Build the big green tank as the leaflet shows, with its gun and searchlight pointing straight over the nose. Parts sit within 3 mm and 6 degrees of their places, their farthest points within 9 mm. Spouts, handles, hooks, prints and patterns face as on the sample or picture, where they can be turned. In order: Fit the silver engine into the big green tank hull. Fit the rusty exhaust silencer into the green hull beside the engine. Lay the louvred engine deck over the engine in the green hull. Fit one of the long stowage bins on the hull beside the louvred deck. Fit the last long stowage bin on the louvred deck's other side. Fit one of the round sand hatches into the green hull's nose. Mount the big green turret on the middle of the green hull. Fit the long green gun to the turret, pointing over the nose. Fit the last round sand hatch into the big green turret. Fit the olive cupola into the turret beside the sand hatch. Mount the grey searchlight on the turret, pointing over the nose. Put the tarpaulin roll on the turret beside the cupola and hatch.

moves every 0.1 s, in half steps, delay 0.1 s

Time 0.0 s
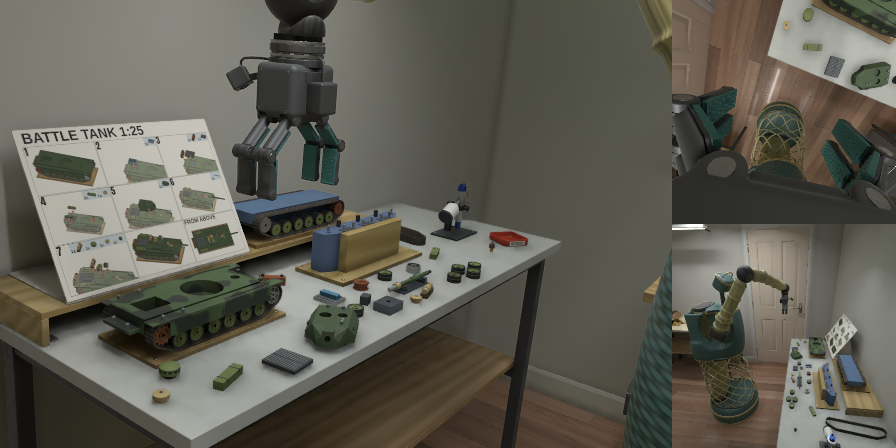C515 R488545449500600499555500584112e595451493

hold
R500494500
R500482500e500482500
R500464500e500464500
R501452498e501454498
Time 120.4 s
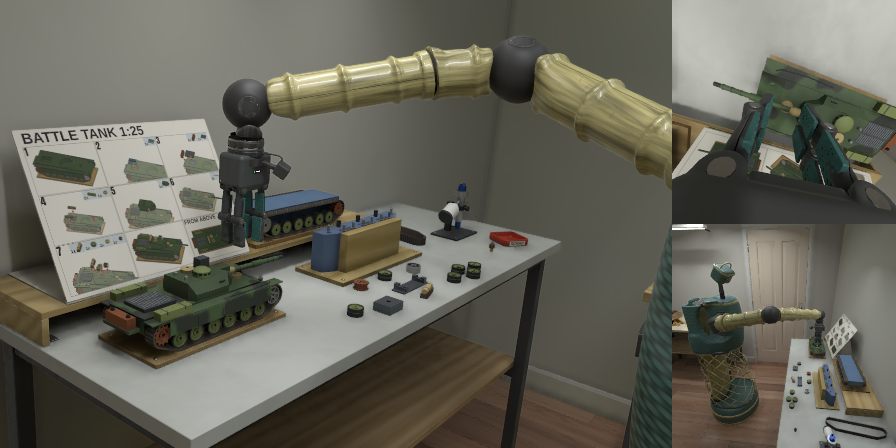C515 R468589547499600500445499417040e586507559

R596516540501492498504e591502546
R598518541501492498500e590504542
R598522541498494499504e592508539
R596524540498494499500e593508535
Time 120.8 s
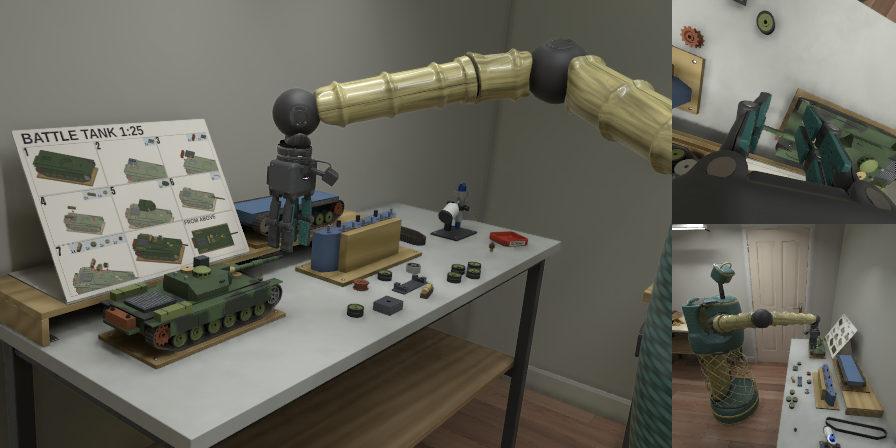C515 R489593556499600500449500414048e606508568

R595522539500494497503e591512531
R596520540500494497500e592518529
R596522540498494499504
R596522540500494500500
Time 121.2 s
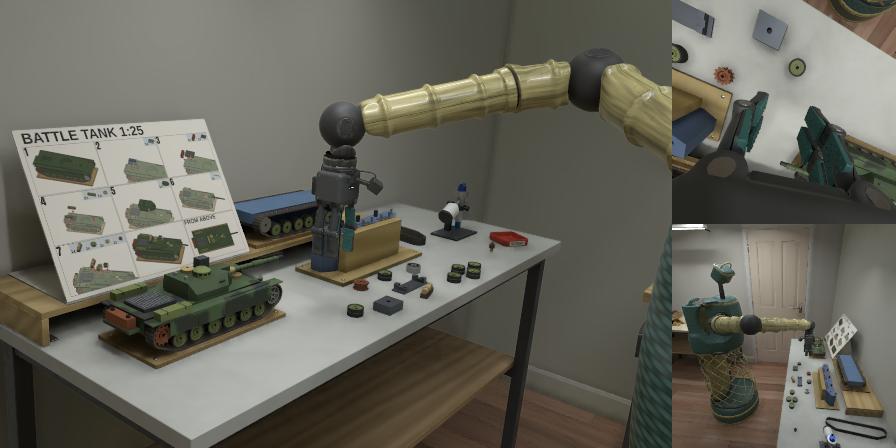C515 R510598565499600500453500412054e627511575

R595522539501492498504
R595520539500492497500e595524513
R595520539498494499503e595530510
R595522542500494500500e596528506
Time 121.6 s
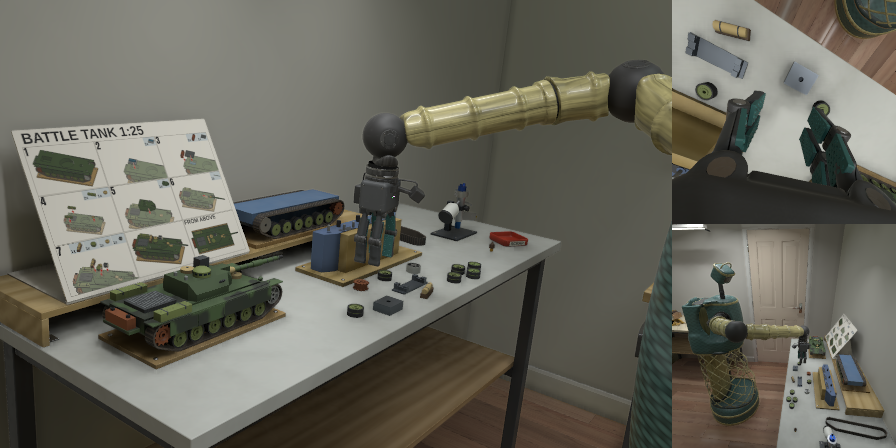C515 R530603573500600500458500409061e648516578

R596522540500494500504e594530502
R595522539501494498500e597536499
R592524536500494497500
R580530532498494499500
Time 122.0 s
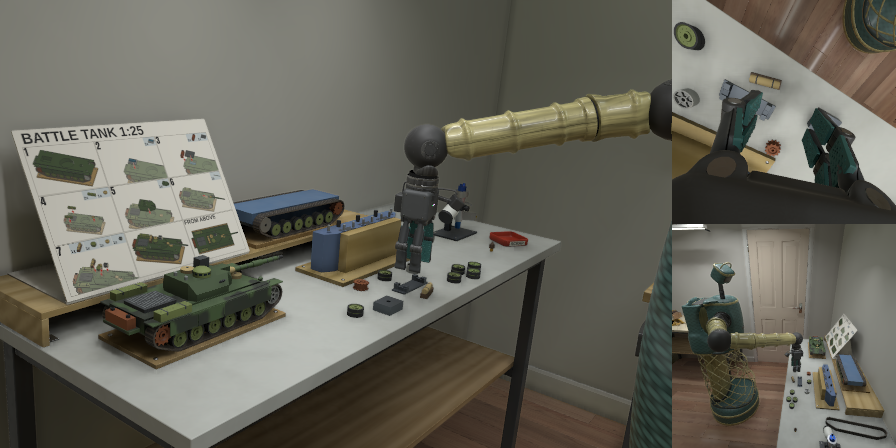C515 R551608582500600500462500407065e669523577

R561536527500496500500
R533532514501498498500
R509526502501498498503
R498514499
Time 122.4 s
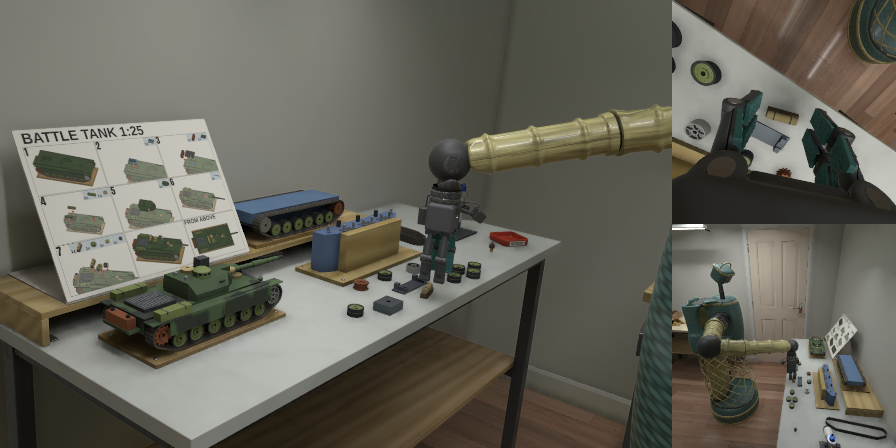C515 R560615586500600500465500406065e676527577

hold
hold
hold
hold
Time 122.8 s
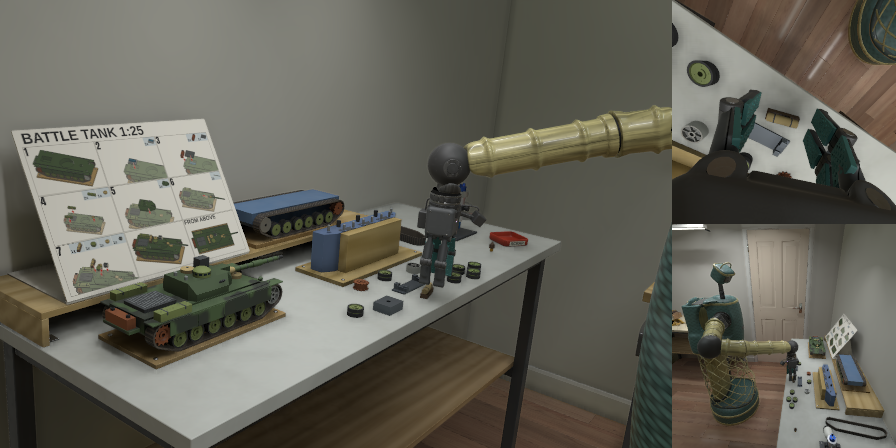C515 R560615586500600500465500406068e676527577

hold
hold
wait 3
R498498496
hold
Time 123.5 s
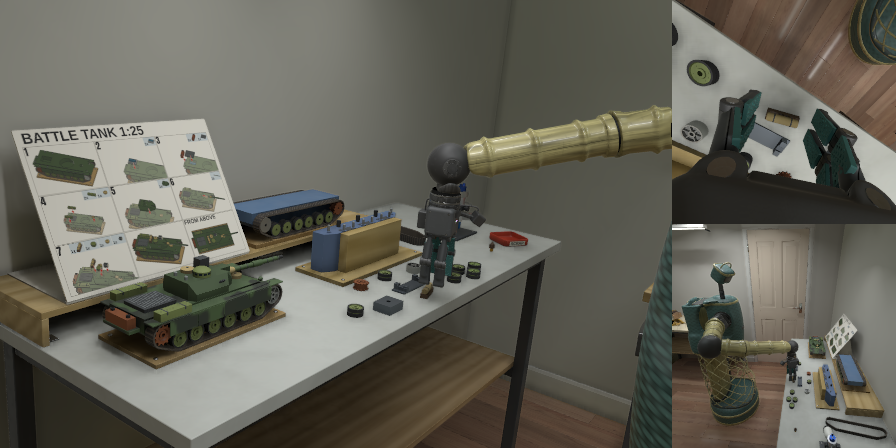C515 R560615586500600500465500406068e676527577

hold
hold
R500508497500500500496
R501518496
R500526497
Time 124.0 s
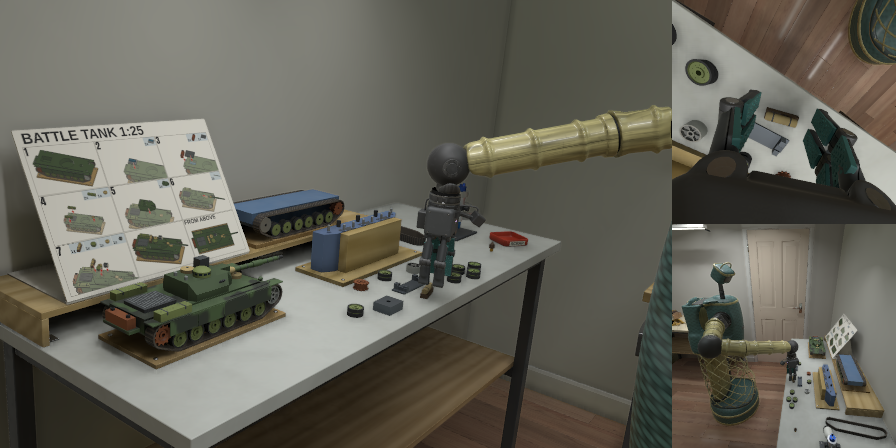C515 R559616586500600500465500406064e676527577

R500528497
R498526499
R500520500
R501512498
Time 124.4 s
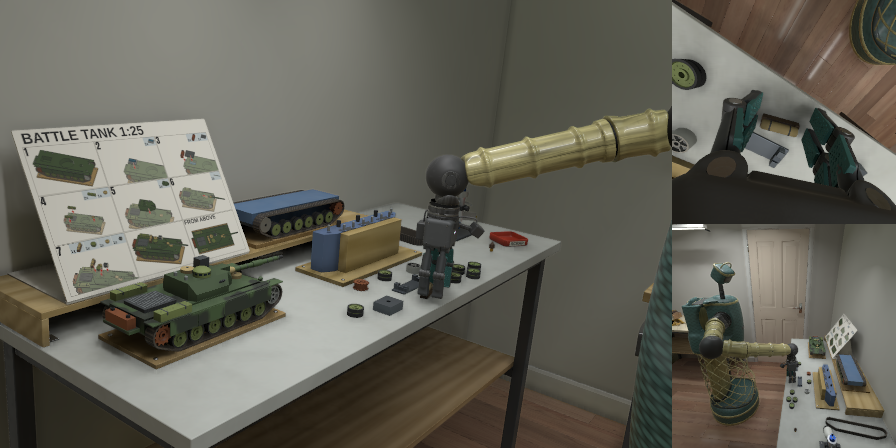C515 R559622585500600500465500406064e674528577

R500504497
hold
hold
R500498500500500500485
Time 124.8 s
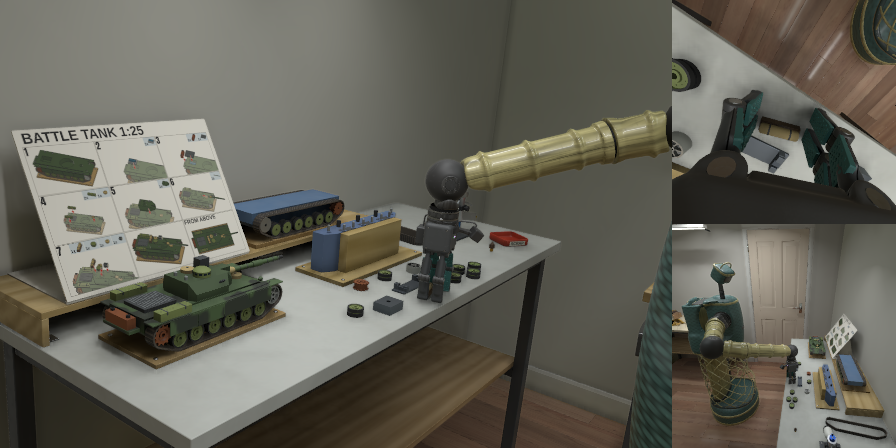C515 R559623585500600500465500406064e674528577

hold
hold
hold
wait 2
R500486497
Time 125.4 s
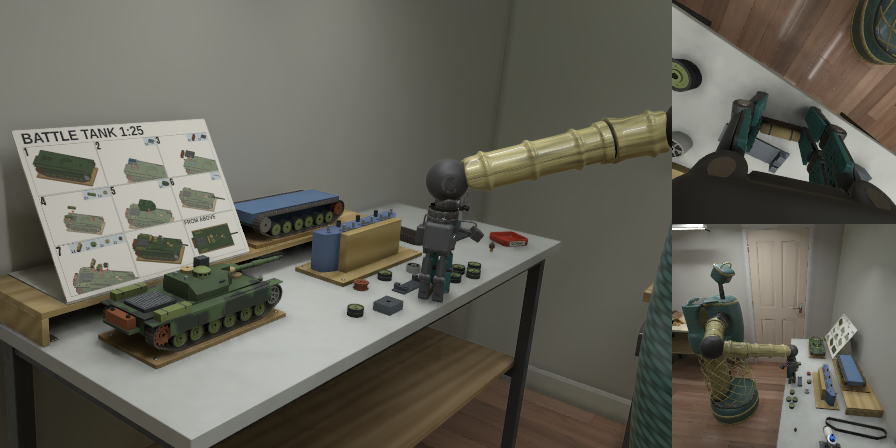C515 R560623585500600500465500406052e674528577

R497472497500502500500e504498498
R488450493500506500500e501492498
R477434484500510500500e490482500
R450438469500520500500e461472504
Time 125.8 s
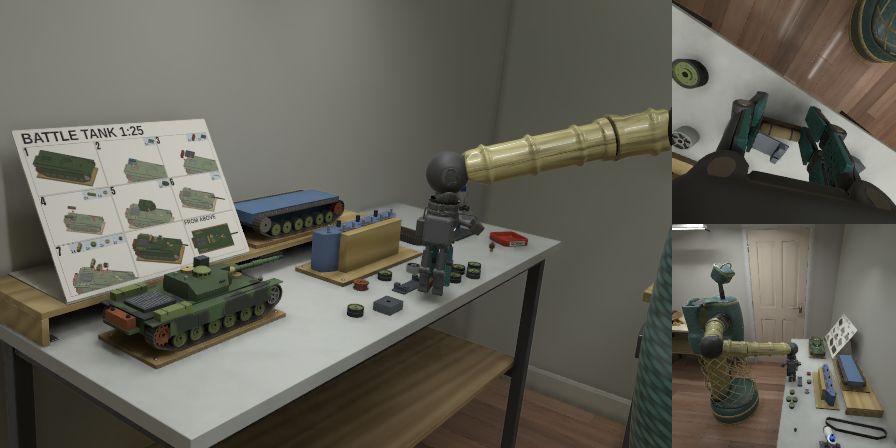C515 R558616585500600500462500408052e674526577

R427456456501532498500
R414468450500538497500
R411472451500538500500
R414472450499538502500e413468499
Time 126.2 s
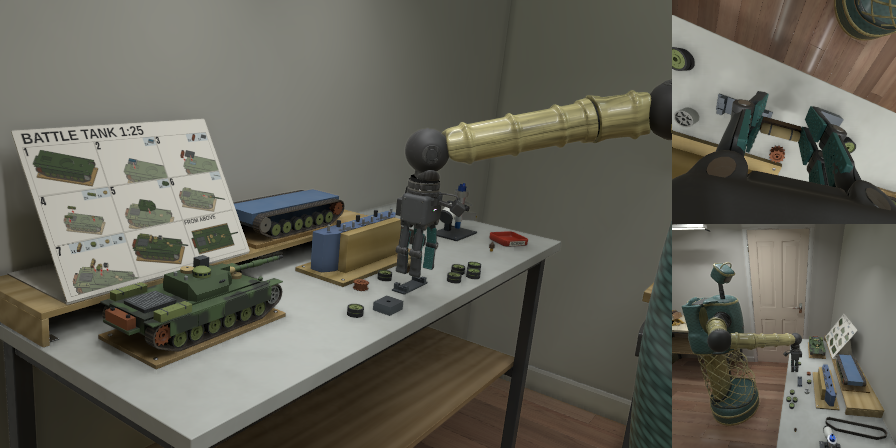C515 R545607577501600500444500417052e662520578

R415472449500538500500e413472496
R415476449500536500500e411472492
R412474449502536501500e412470488
R414474450502538501500e412472485
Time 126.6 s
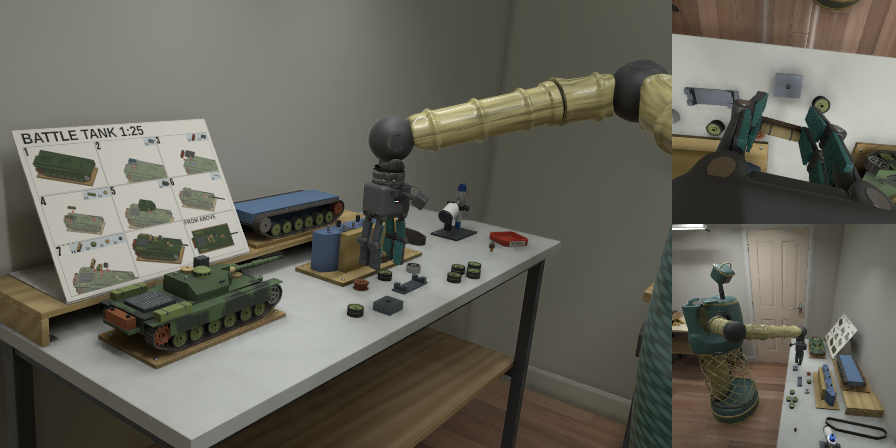C515 R524601565501600500421500439052e637511576

R414472450499538502500e411476482
R414474450499538502500e412474478
R414474448502538501500e413474473
R415474449502536501500e413476470
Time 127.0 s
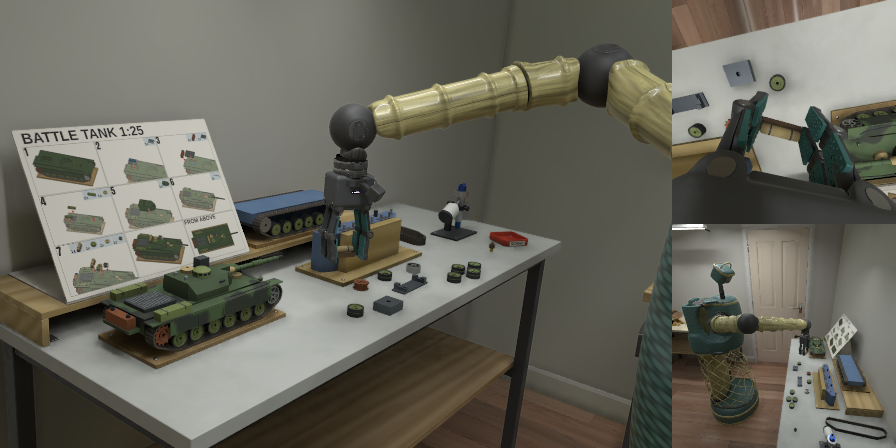C515 R505596554501600500407500464052e617506571

R414474450502536501500e416478467
R414476450500538500500e417478463
R415480449499538502500e416482460
R414484450500538503500e418488459
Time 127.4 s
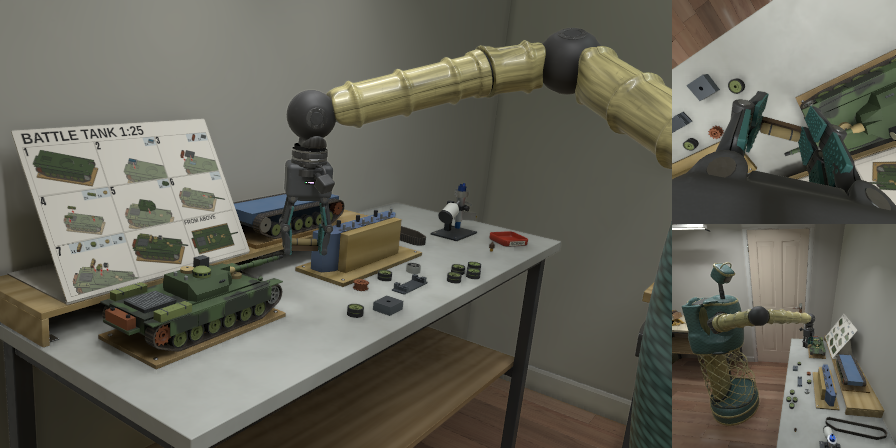C515 R486590543501600500400501492052e599501563

R414488450502536501500e417494456
R414494450502536501500e416496452
R412496449502538501500e418498449
R415498449500538503500e419502447
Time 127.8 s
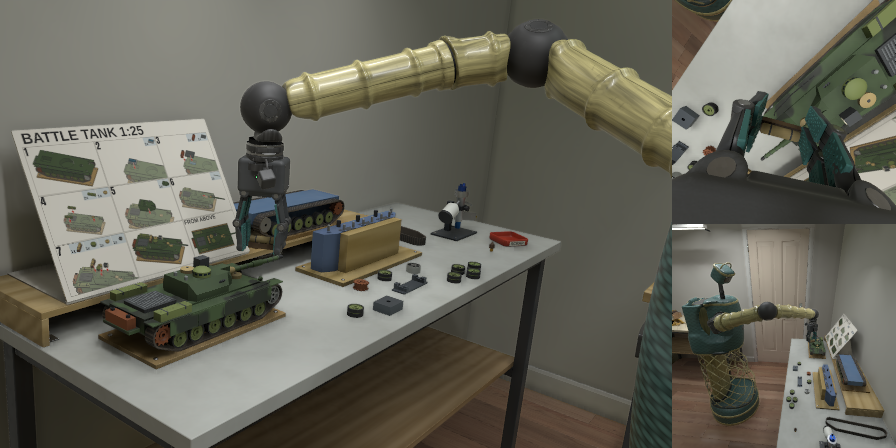C515 R467589532501600500402501520052e580500553

R415498449500538503500e419506444
R416500452500538500500e420510440
R416502452500536500500e423512437
R425512456502532501500e432518441
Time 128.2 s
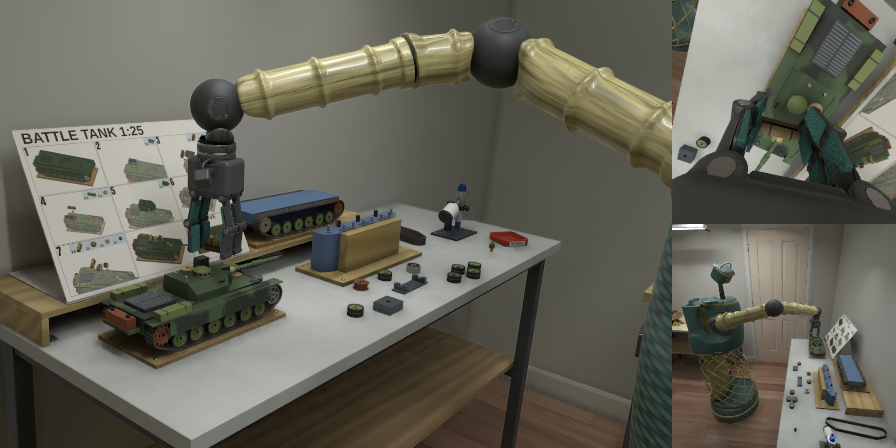C515 R449588521501600499412501547052e562502539

R438520465502526501500
R467526481500516503500
R489526494
R502516501
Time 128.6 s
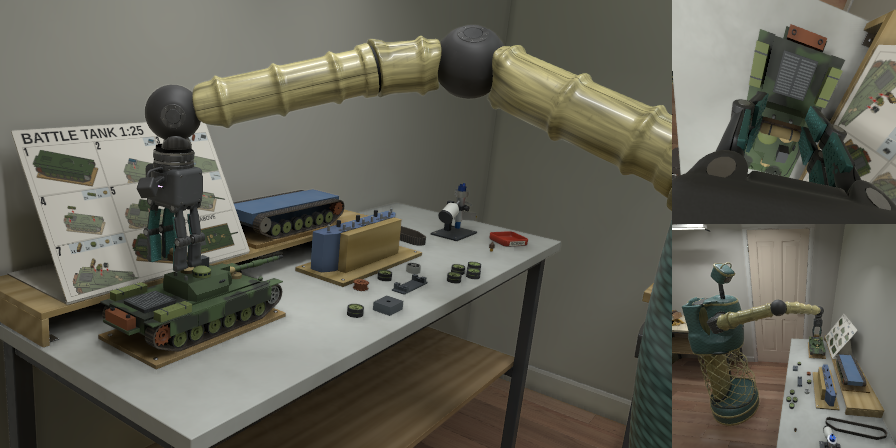C515 R438593515501600500420501561052e554506532

hold
hold
hold
hold
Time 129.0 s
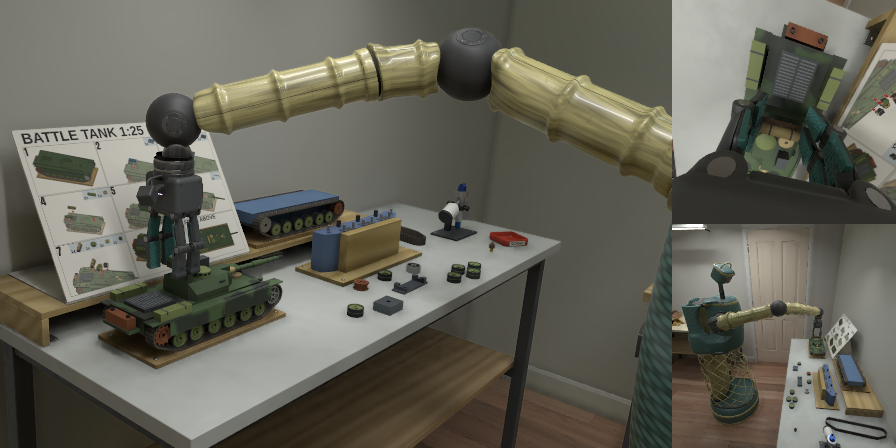C515 R438594515500600500420500560052e554507533

hold
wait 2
R502500501
hold
hold
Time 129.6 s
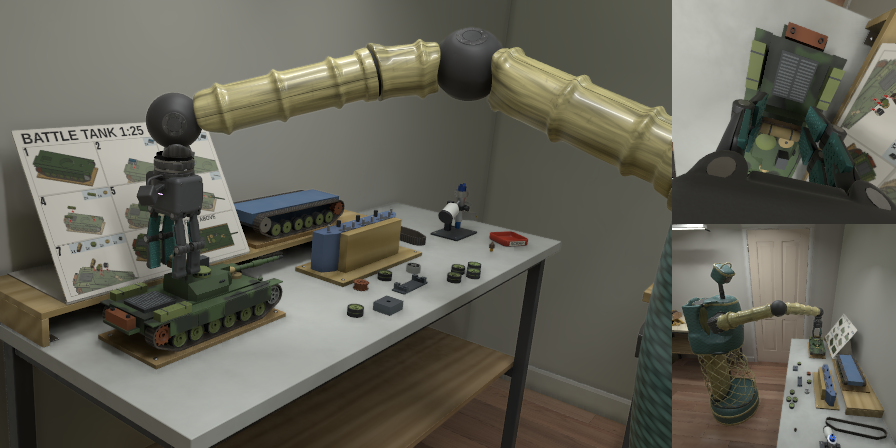C515 R438594515500600500420500560052e554507533

hold
R500504500
R500508500
R500510500
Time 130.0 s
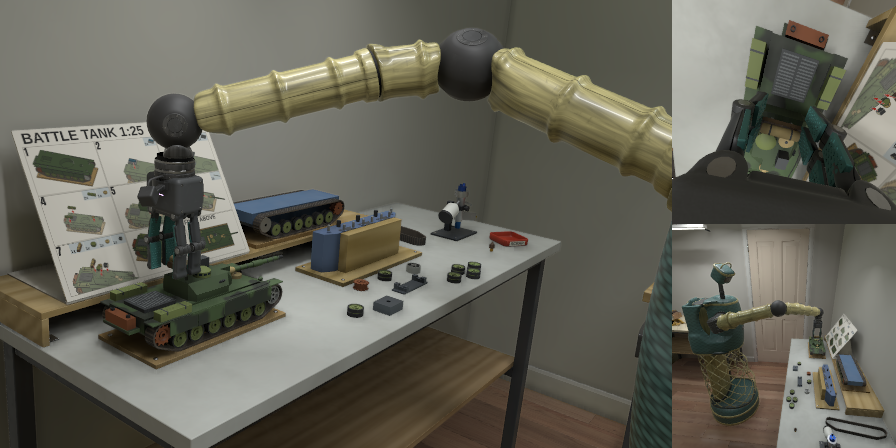C515 R438595515500600500420500560052e554507533

R500508500
R500506500
R500506500
R500510500
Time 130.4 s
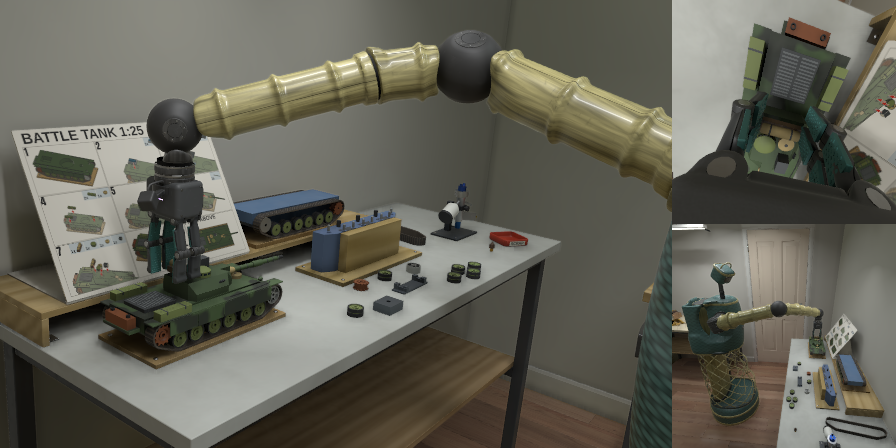C515 R438597516500600500420500560052e554508533

R501512498
R501510498
hold
hold
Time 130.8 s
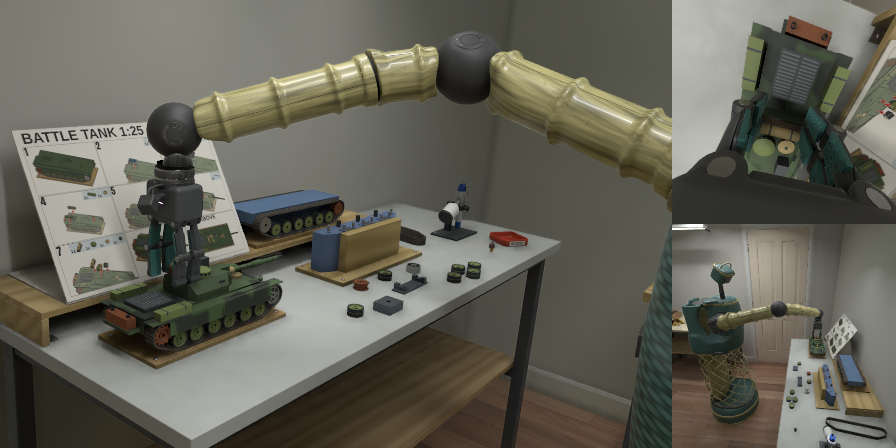C515 R438598515500600500420500560052e554508533

R500504500
R500506500
R500508500
R500512500
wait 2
R500508500
R500504500500500500508
R500502500
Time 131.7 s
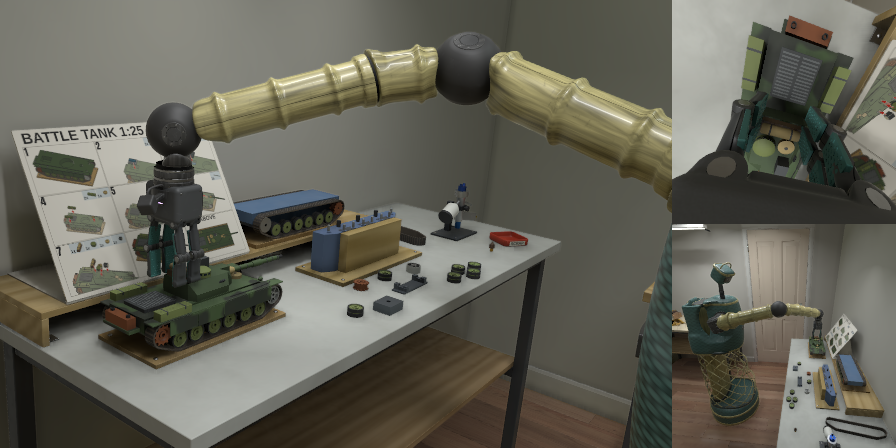C515 R438598515500600500420501560052e553508533

hold
hold
R501496498
R500490500
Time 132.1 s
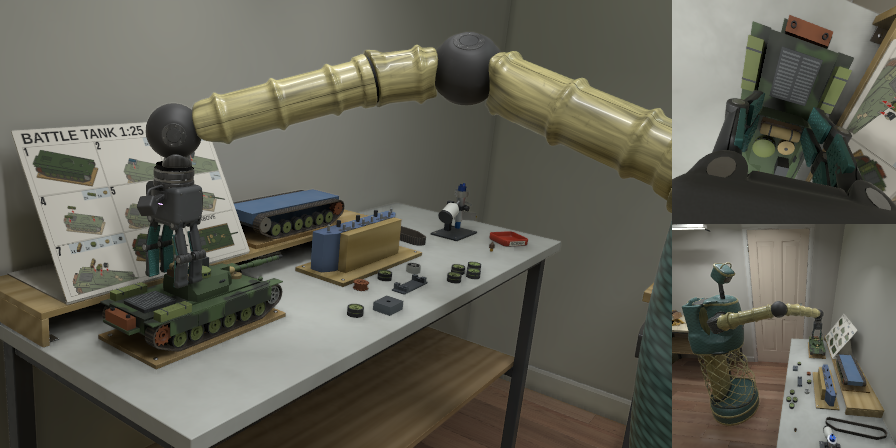C515 R438598515500600500420500560060e553508533

R500482500e505496504
R501464498e507488504
R504446501500500500519e512476502
R515430507e523462506
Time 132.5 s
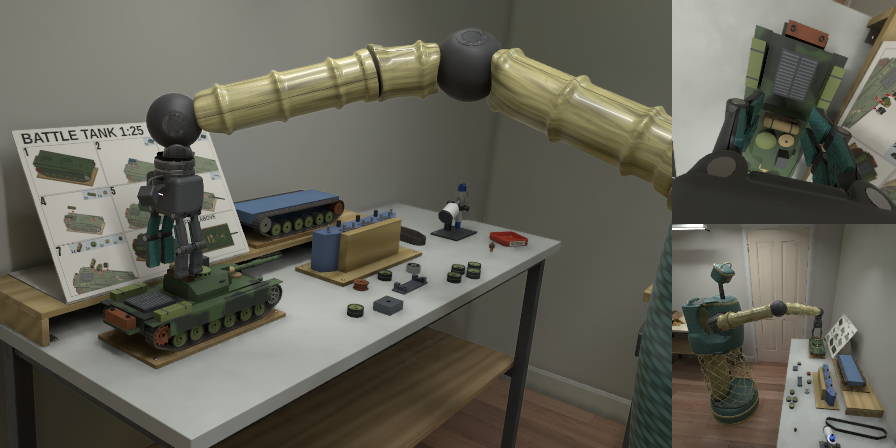C515 R438593516500600500420500560060e554507533

R529428516500500500535e534458515
R534436522e536462519
R530450520500500500540e532470518
R523466513e523480513
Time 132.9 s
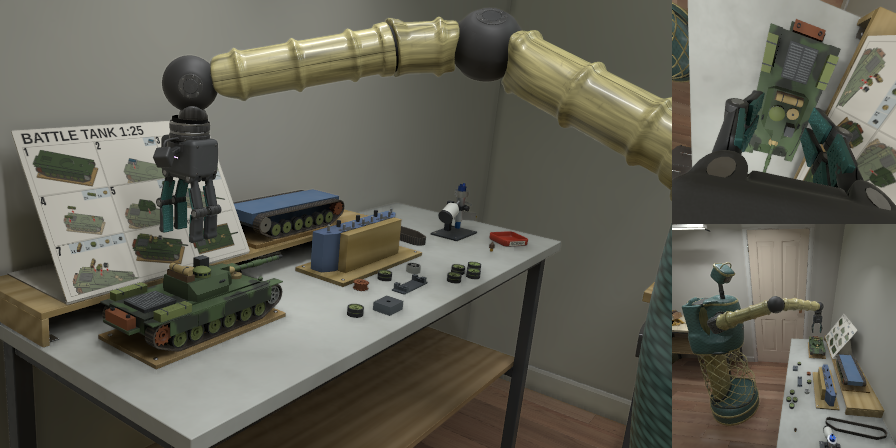C515 R444579519499600500420500560068e561498536

R512480507
R506490502
hold
hold
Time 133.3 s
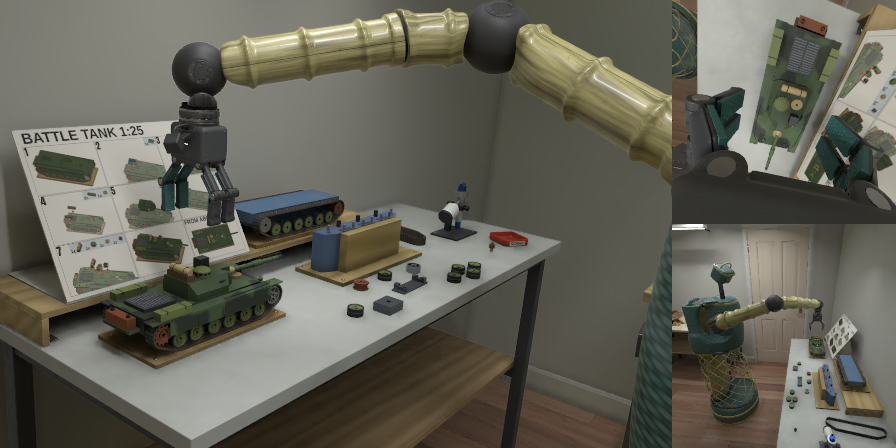C515 R447575521500600500420500560100e565495538

hold
hold
hold
hold
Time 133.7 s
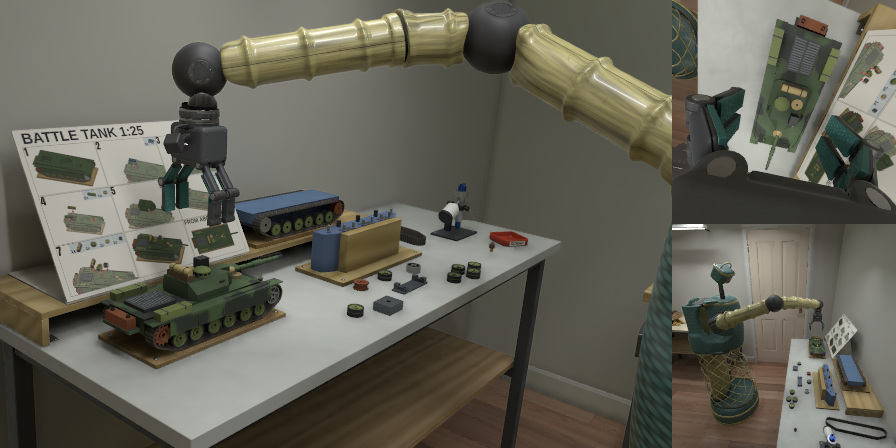C515 R447575521500600500420500560100e565495538

hold
hold
hold
hold
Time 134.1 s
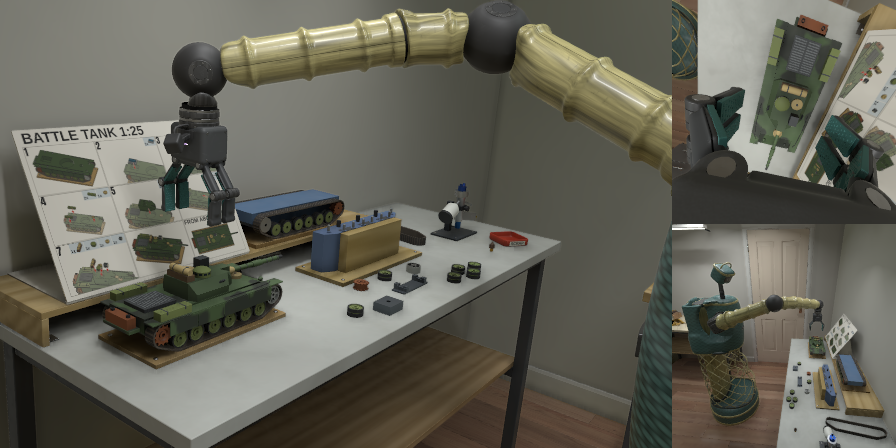C515 R447575521500600500420500560100e565495538

done
